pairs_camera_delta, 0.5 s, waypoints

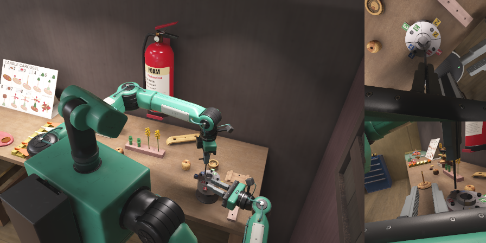R 119 252 1202, -84 -34 43, 55 -48 69, 24. L 100 160 1254, -2 81 58, 13 58 -81, 4. Base. Camera 1085, 3 -82 -58

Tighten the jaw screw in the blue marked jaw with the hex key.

R: position x=+0 y=+0 z=+0 | L: position x=-8 y=-11 z=+14 rotation rx=+1.5 ry=-51.1 rz=-36.3 grip=-4 | base forward=+0 left=+0 turn_left=+0.0
